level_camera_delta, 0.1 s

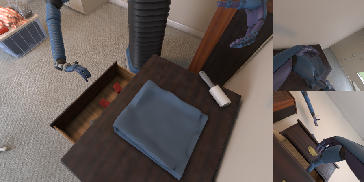R -340 807 596, 72 49 -50, 48 -86 -15, 66, tips 15 0 143, 23 81 142, 6 81 142, -10 82 137. L 300 273 426, -93 13 -33, -35 -41 84, 116, tips 15 27 139, 23 -111 142, 6 -111 142, -11 -112 137. Camera 1007, 1 85 52, 100 -1 0

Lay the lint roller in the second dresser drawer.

R532453497498496508499t501501500i500500500m500500500r500500500 L500500500500500500500
